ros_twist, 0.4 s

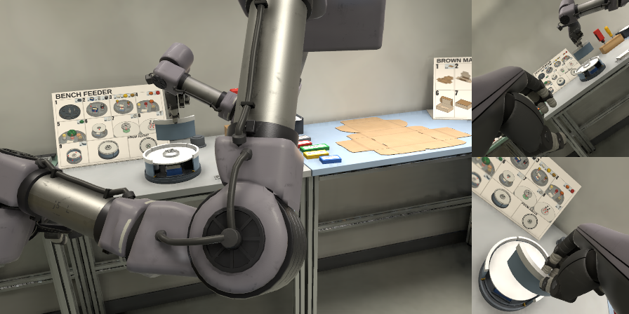R 483 -377 214, 3 -5 -100, 51 -86 6, 3, tips 15 37 124, 21 55 125, 5 55 125, -12 42 56, -28 40 52. L 431 220 176, 25 -50 -83, -36 74 -56, 40, tips 15 -20 124, 23 -75 125, 5 -74 125, -11 -40 66, -27 -37 59. Base. Camera -47 716 503, 28 -90 -34, -96 -27 -6

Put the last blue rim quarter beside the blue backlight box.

right_twist: {linear: {x: 0.027, y: 0.038, z: -0.122}, angular: {x: 0.00, y: 0.00, z: 0.00}}
right_gripper: {position: 0.000}
right_thumb: {thumb_x: 0.000, thumb_y: 0.000, thumb_z: 0.000}
right_index: {index_x: 0.000, index_y: 0.000, index_z: 0.000}
right_middle: {middle_x: 0.000, middle_y: 0.000, middle_z: 0.000}
right_ring: {ring_x: 0.000, ring_y: 0.000, ring_z: 0.000}
right_little: {little_x: 0.000, little_y: 0.000, little_z: 0.000}
left_twist: {linear: {x: 0.000, y: 0.000, z: 0.000}, angular: {x: 0.00, y: 0.00, z: 0.00}}
left_gripper: {position: 0.040}
left_thumb: {thumb_x: 0.000, thumb_y: 0.000, thumb_z: 0.000}
left_index: {index_x: 0.000, index_y: 0.000, index_z: 0.000}
left_middle: {middle_x: 0.000, middle_y: 0.000, middle_z: 0.000}
left_ring: {ring_x: 0.000, ring_y: 0.000, ring_z: 0.000}
left_little: {little_x: 0.000, little_y: 0.000, little_z: 0.000}
cmd_vel: {linear: {x: 0.000, y: 0.000}, angular: {z: 0.000}}
